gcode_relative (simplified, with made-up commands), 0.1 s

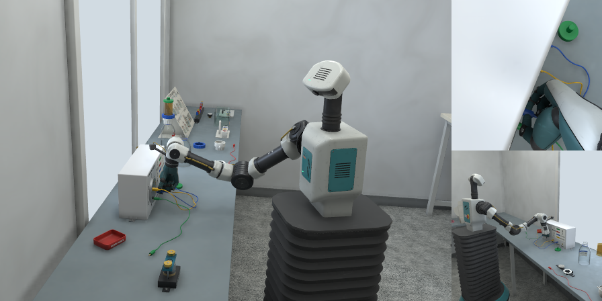R 565 -431 71, 41 52 -75, -25 -73 -64, 0, tips 16 37 105, 19 57 107, 6 45 63, -10 43 56, -22 42 51. Base. Camera 687 1400 896, -21 -93 -32, -98 20 5

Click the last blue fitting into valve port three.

G91 G1 X1.6 Y0.1 Z0.5 A0.1 B0.4 C-0.4 S0.0
